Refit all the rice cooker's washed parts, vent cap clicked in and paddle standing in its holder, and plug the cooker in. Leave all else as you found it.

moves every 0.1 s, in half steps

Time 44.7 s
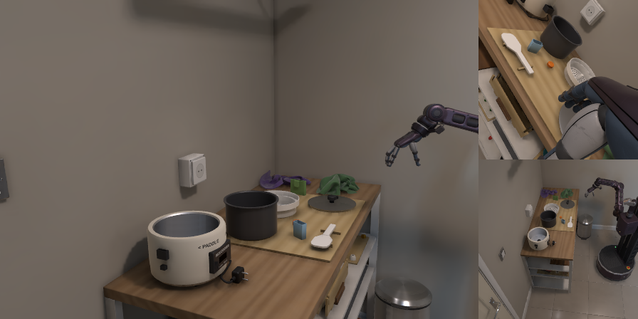C513 R642592600500600500400500507080t513490603i518589604m503590605r489590602l476588586e725569582

R499500497
R499496497
R499486497e499488502
R498474499e499476502
R498464499e499466502
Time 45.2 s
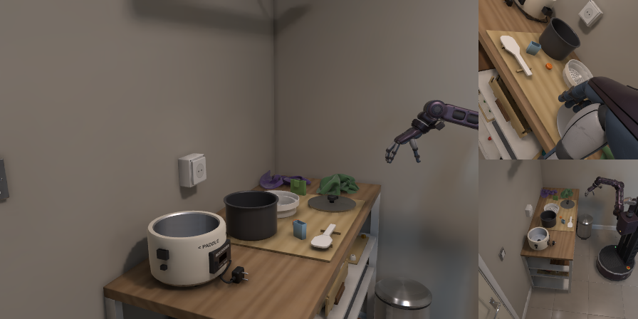C513 R642588600500600500400500507080t513490603i518589604m503590605r489590602l476588586e725567582

R499456497e497460501
R499448497e498456499
R499450497e497456501
R499456497e499458502
R499460497e499460502
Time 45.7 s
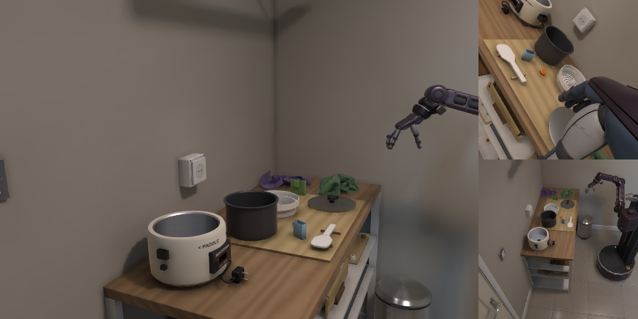C513 R642575600500600500400500507080t513490603i518589604m503590605r489590602l476588586e725555581

R499458497e499460502
R499458497e499460502
R498458499e499460502
R498458499e499460502
R499460497e499460502
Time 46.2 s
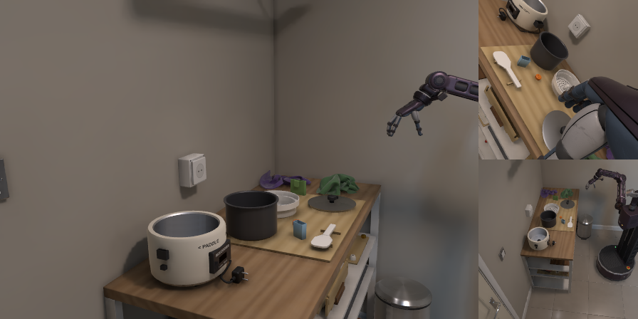C513 R642563600500600500400500507080t513490603i518589604m503590605r489590602l476588586e725544581

R499460497e499460502
R499460497e499460502
R499458497e499460502
R499456497e499458502
R499460497e499460502
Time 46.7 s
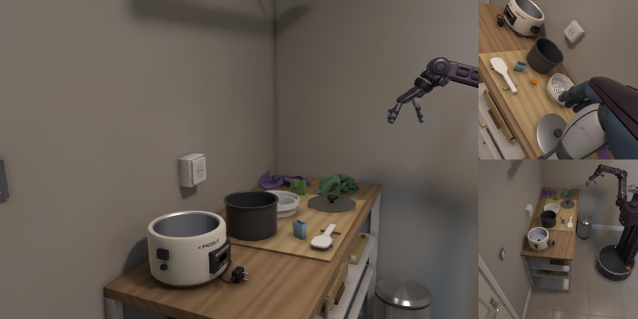C513 R642552600500600500400500507080t513490603i518589604m503590605r489590602l476588586e725532581

R497468496e501464503
R497478496e503472504
hold
hold
hold
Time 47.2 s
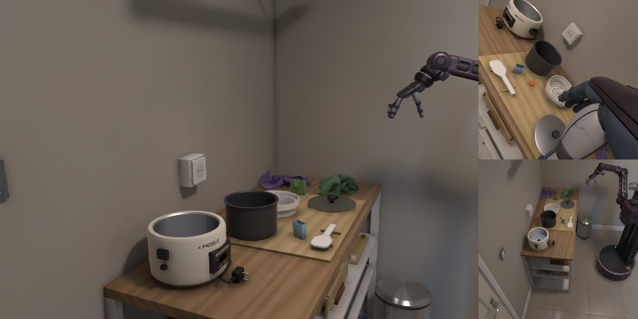C513 R642549600500600500400500507080t513490603i518589604m503590605r489590602l476588586e725526582

hold
hold
R500500500
R498504504502500501500
R497512512506498501500
R495522520510498502500
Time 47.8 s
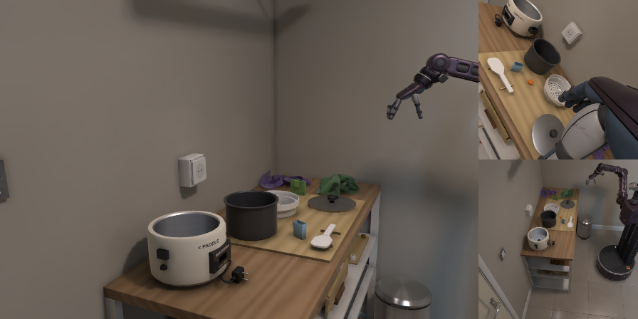C513 R642550602499600502400499506080t513490603i518589604m503590605r489590602l476588586e725527582

R494532528514496504500
R490542535518494504500
R486552540524492505500e501538525
R479560539528488506500e502548529
R471566537532482506500e497550530
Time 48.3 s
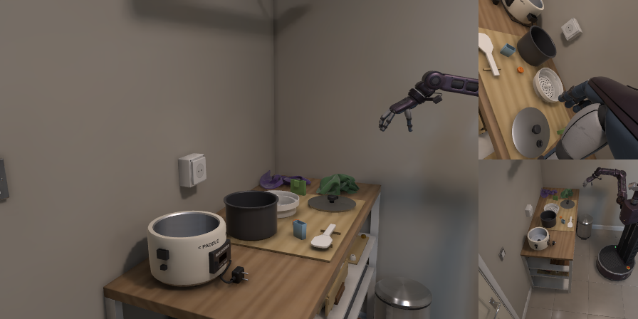C513 R638564614493597523400493497080t513490603i518589604m503590605r489590602l476588586e726536588

R463570531538476509500e494554531
R451570519541470511500e490558531
R439568502547464513500e483564532
R426564483552456516500e477566531
R416550463557448520500e469562528
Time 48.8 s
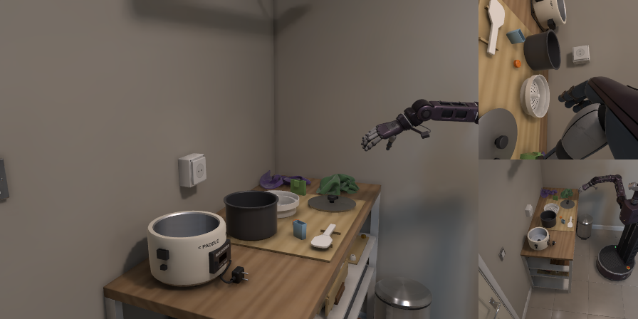C513 R621582616468578554409490460080t513490603i518589604m503590605r489590602l476588586e722552596

R409528444563442525500e464562525
R410502433571442533500e458552520
R412476428580442537500e455544516
R421454423587444541500e458536514
R435440418596446545500e457534511
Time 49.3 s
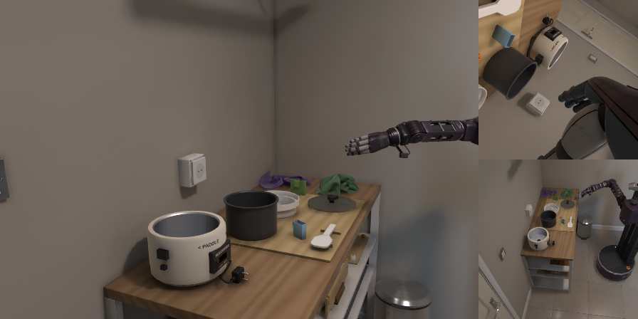C513 R597575598419513558444513418080t513490603i518589604m503590605r489590602l476588586e711565601

R449432416605450549500
R463430419613458551500
R478436419621464553500
R490444418627470555500
R500458416630474557500
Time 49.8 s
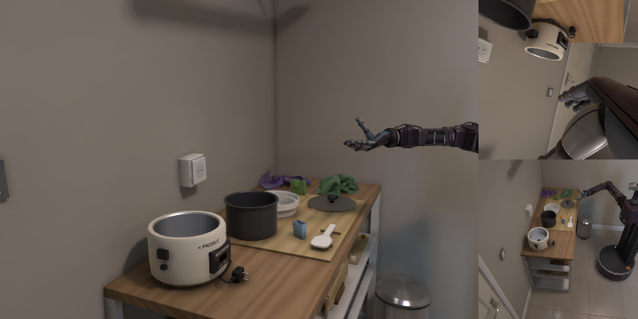C513 R590558576419442502451566443080t513490603i518589604m503590605r489590602l476588586e702570602

R505474410629476559500
R509492409628476558500
R511510410628476558500
R512526419626476557500
R512540433622474555500
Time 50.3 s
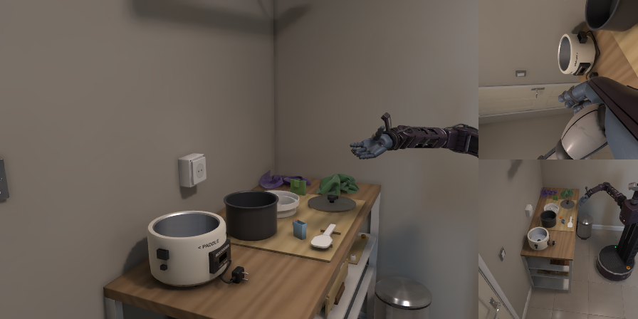C513 R594560548465468412415551516080t513490603i518589604m503590605r489590602l476588586e694572602

R509552449618476554500
R503560466614476549500
R498562481611476546500
R494560495606478543500
R489554510599478538500
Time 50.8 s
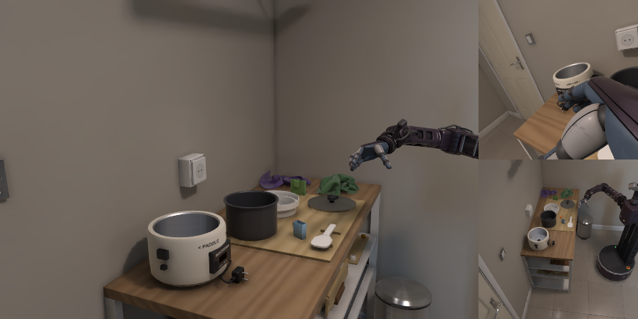C513 R595579543481553418402488515080t513490603i518589604m503590605r489590602l476588586e687573602

R487546523593480533500
R484538530587482530500
R485528533578484526500
R484518534572488521500
R484512534562490518500
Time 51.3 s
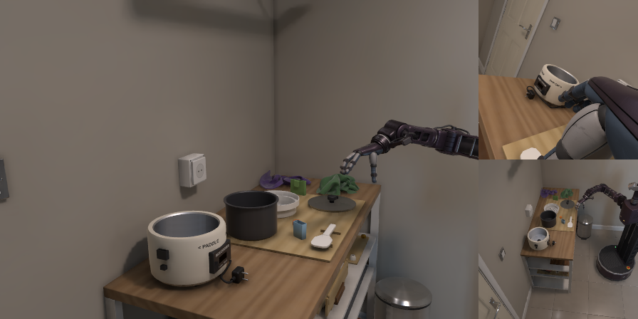C513 R590589554471591471408465481080t513490603i518589604m503590605r489590602l476588586e682573601

R486508533553490514500
R489504528544494510500
R492500523536496508500
R493498514525496507500
R496498509515498505500
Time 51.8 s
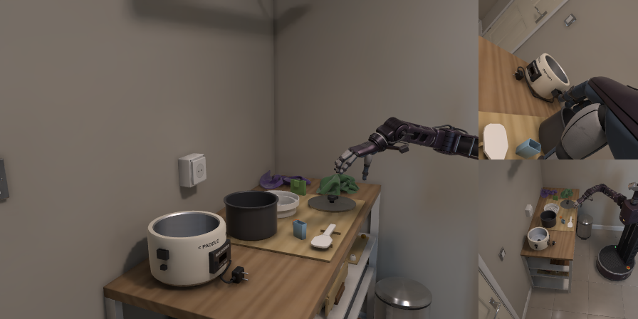C513 R587590562464593501413466464080t513490603i518589604m503590605r489590602l476588586e680573600

hold
R501498498
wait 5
R502498496
hold
hold
hold
B503501498
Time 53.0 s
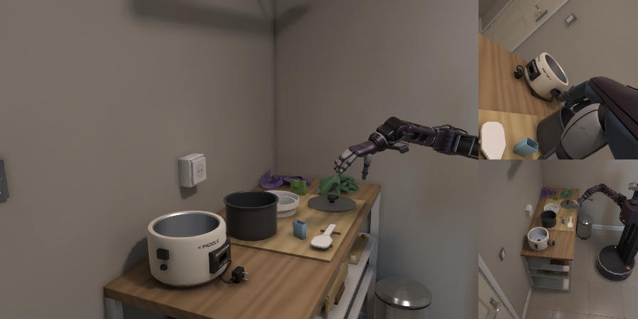C513 R587589562463593502413467464080t513490603i518589604m503590605r489590602l476588586e680573600

B510505494
B518509489
B527513483
B535517478
B543521474
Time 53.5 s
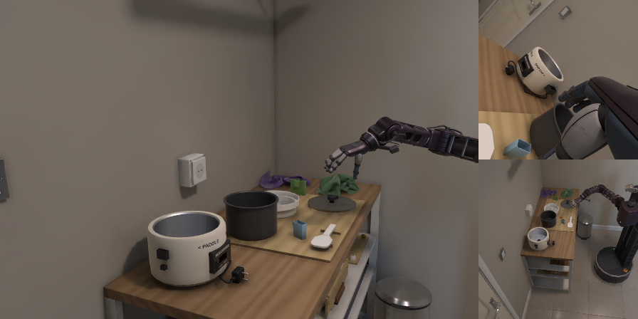C513 R580589564463593504411466468080t513490603i518589604m503590605r489590602l476588586e674573597

B549523471
B554525467
B558526465
B561528463
B562529462
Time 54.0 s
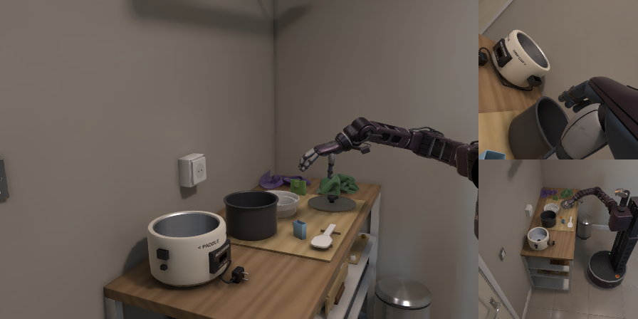C513 R559589569464593508408466479080t513490603i518589604m503590605r489590602l476588586e657573590

B562529462
B561528463
B558526465
B554525467
B549523470
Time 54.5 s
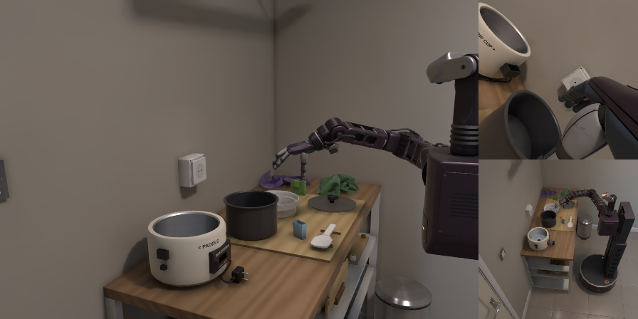C513 R537589579466593513406467493080t513490603i518589604m503590605r489590602l476588586e639573586

B543520473
B535517478
B528514483
B520510488
B511505493
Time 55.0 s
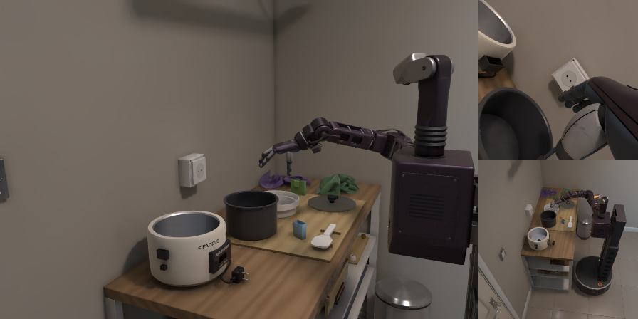C513 R527589585467593516406467500080t513490603i518589604m503590605r489590602l476588586e629573584

R502498496
hold
hold
hold
hold
